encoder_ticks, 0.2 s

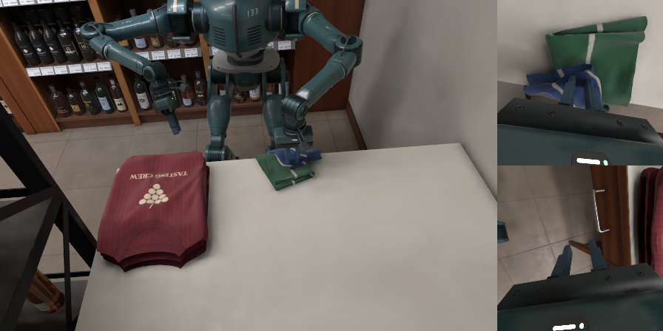R joints 93 69 -103 129 -112 56 -32, 430 -207 818, 42 26 -87, 88 10 46, 32. L joints 92 31 -96 70 -87 85 44, 574 200 820, 1 0 -100, 9 -100 0, 18. Torso joints 268. Base. Camera 1390 162 1678, -67 -9 -73, -6 100 -6
3110,2830,873,3520,768,2686,1682,32,3091,2399,957,2840,1057,3019,2548,18,268,0,0,2048

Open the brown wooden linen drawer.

3042,2825,864,3498,632,2560,1708,32,3090,2399,957,2839,1057,3018,2547,18,268,0,0,2048
